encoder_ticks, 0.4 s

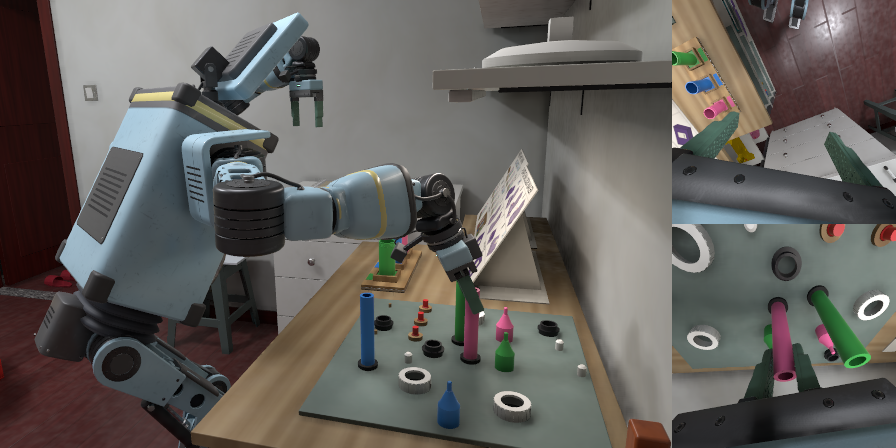R joints 123 120 -94 118 73 -69 40, 304 -648 121, 32 -25 -91, 62 78 0, 23. L joints 146 24 -76 84 113 -116 68, 484 120 403, 0 0 -100, 0 100 0, 110. Torso joints 355. Base. Camera -384 -1179 476, 58 78 -24, 80 -60 -3
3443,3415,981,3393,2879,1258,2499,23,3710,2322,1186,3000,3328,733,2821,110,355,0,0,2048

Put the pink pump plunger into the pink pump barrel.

3461,3415,1076,3410,2929,1156,2483,0,3707,2323,1185,3003,3327,735,2821,110,357,0,0,2048
